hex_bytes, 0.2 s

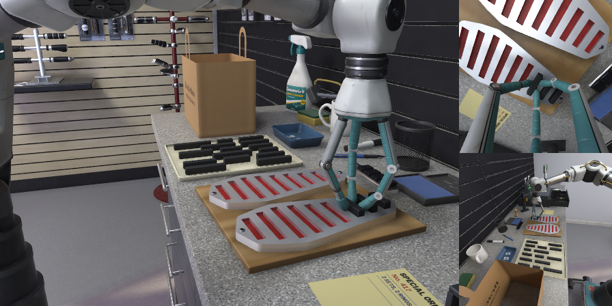R 199 285 566, 0 100 -2, 94 1 34, 17, tips 0 -14 201, 12 9 200, -11 9 200. Base. Camera 323, 0 33 94, 100 1 0

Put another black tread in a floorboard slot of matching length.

8007FF7FA800800800E438007F28068178148047F1809803800800800
